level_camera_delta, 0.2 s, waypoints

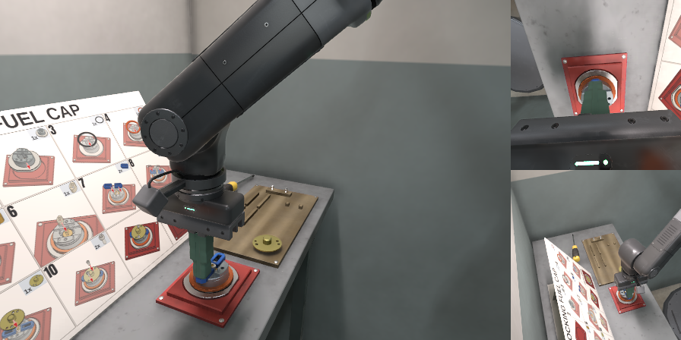R -69 300 388, -1 100 0, -92 0 39, 0. Base. Camera 344, 1 35 94, 100 -2 0

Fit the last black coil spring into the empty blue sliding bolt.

R500504500500500500500
